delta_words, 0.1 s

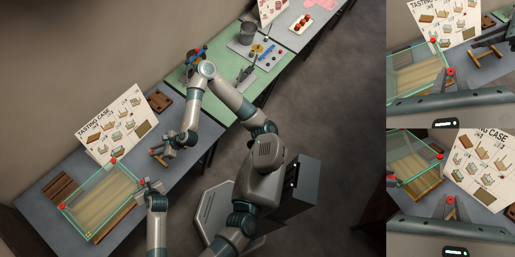R -131 1256 554, -68 74 5, 7 -1 100, 26. L -167 1223 385, -36 73 58, 85 -1 53, 26. Base. Camera 1437, 5 87 48, 100 -6 0

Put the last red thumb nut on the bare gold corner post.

R left 21 up 20 near 64 ccw 11 tipleft 1 close 26 L left 45 up 22 near 48 ccw 5 close 25 B500500500
